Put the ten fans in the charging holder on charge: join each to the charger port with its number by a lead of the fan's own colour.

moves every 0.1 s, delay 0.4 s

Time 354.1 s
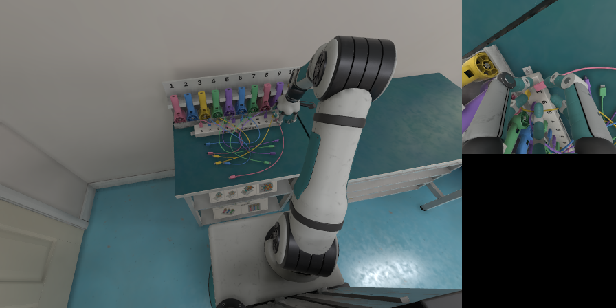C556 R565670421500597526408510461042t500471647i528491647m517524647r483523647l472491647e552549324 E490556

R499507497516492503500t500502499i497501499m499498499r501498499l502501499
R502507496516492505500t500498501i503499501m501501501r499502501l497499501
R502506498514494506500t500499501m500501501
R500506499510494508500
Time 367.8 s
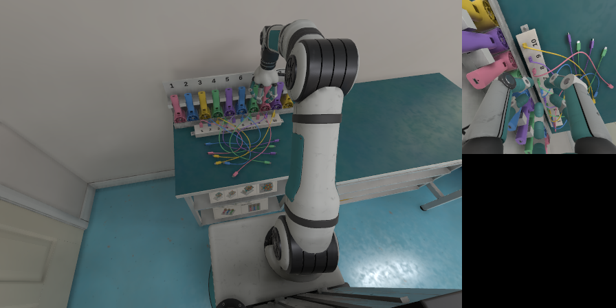C556 R538645425500600500413500451040t500472647i526492647m517523646r483523647l473491646e541551327 E490556

R495491474499540500500
R495491475499541500500
R495490475500541500500
R496491474500541500500
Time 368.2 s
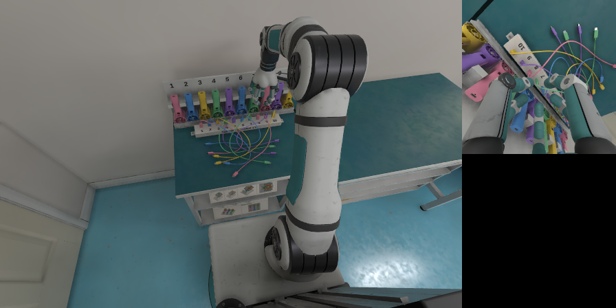C556 R537642419500600500401500485040t500472647i526492647m517523646r483523647l473491646e541548323 E490556

R496491474499541500500
R495491475499541500500
R495490475500541500500
R496491475500539500500
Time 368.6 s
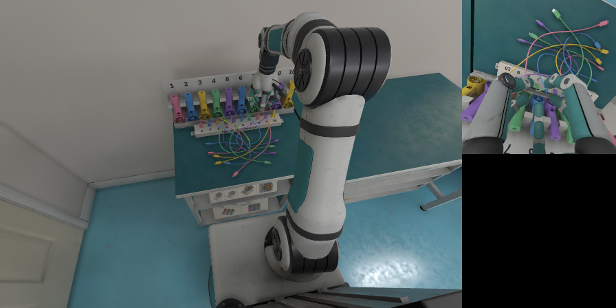C556 R535639408500600500411500546040t500472647i526492647m517523646r483523647l473491646e541542314 E490556

R497493480500531500500
R498495486500522500500
R500497493500511500500
R501498498500503500500
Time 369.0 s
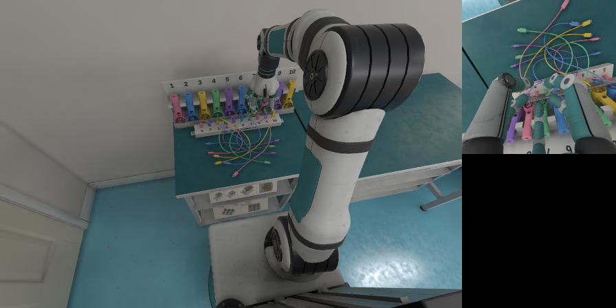C556 R532635397500600500455500589040t500472647i526492647m517523646r483523647l473491646e541536303 E490556

hold
hold
Rt500499500i501499500m500501500l499500501
Rt500491503i513495504m505508503r495508503l488496504
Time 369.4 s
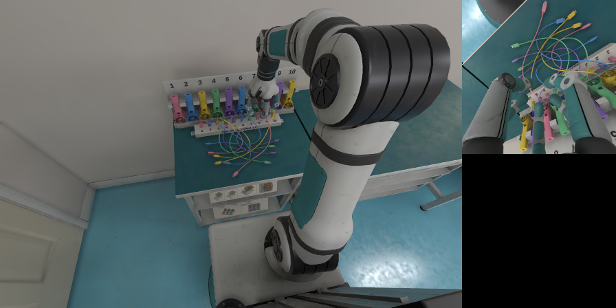C556 R531633392500600500481500598040t500472647i526492647m517523646r483523647l473491646e541534297 E490556

Rt500475505i532489505m517523506r483524506l461488505
Rt500456503i568478493m526535503r472538503l440481497
Rt500452498i570478482m526536499r471539498l434479484
Rt500464495i546485484m522530495r479529494l455485483
Ri525492484m513518495
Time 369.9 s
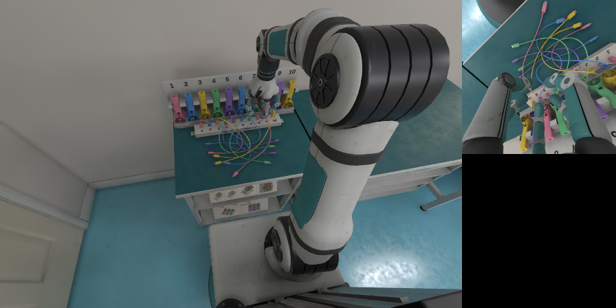C556 R531633392500600500481500598044t500469648i529490648m518524647r482524647l471490648e541534297 E490556

Rt500492497i511496491r495507497l488496491
Rt500497499i505498496l490497492
Ri504499496
Rt500506500i504499496m499499500r501499500
